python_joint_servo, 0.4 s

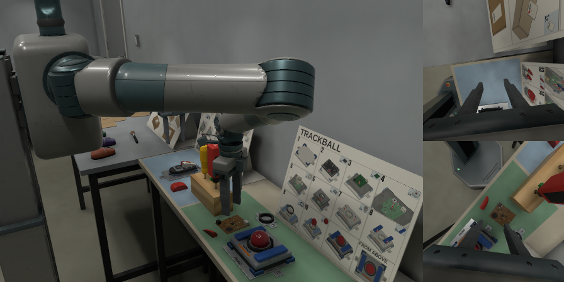R joints 96 47 -124 130 72 -65 -37, 441 -234 91, 0 0 -100, 83 55 0, 60. L joints 61 64 -76 115 -106 84 140, 501 374 87, 0 -1 -100, 100 0 0, 60. Torso joints 774. Base. Camera -13 -1050 656, 41 84 -36, 89 -45 -3
right.servo_j([1.674, 0.814, -2.169, 2.267, 1.264, -1.128, -0.654])
right.gripper.move(0.060)
left.servo_j([1.058, 1.124, -1.324, 2.012, -1.855, 1.459, 2.447])
left.gripper.move(0.060)
torso.move(0.774)
base.move(0.000, 0.000, 0.000)

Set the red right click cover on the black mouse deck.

right.servo_j([1.623, 0.764, -2.207, 2.367, 1.135, -1.136, -1.286])
left.servo_j([1.040, 1.125, -1.334, 1.991, -1.877, 1.435, 2.432])
torso.move(0.773)
base.move(0.000, 0.000, 0.001)
